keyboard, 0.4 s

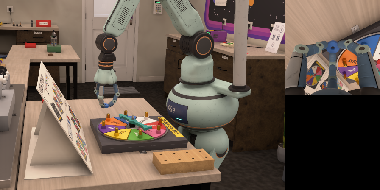R -136 417 1403, 0 100 1, 72 1 -70, 25, tips 0 -20 146, 19 11 146, -17 10 146. Base. Camera 500, 1 26 97, 100 -5 0

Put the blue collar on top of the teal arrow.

> d71 r16 s85 q2 x15
